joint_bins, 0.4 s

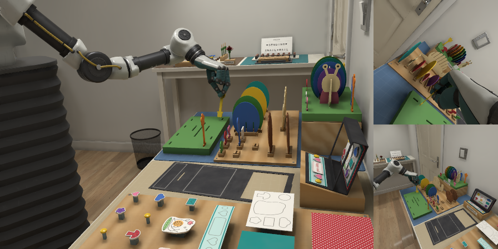R joints 35 6 61 -37 -75 46, 578 -406 103, -11 -26 -96, 64 -76 13, 0, tips 14 49 121, 22 55 126, 5 47 123, -10 43 56, -22 42 50. Torso joints 456. Base. Camera -134 -1306 383, 51 80 -31, 83 -56 -9

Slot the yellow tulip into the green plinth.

119 129 144 130 122 124 0 127 124 131 128 129 129 128 130 130 128 128 128 128 128 128 128 128 128 128
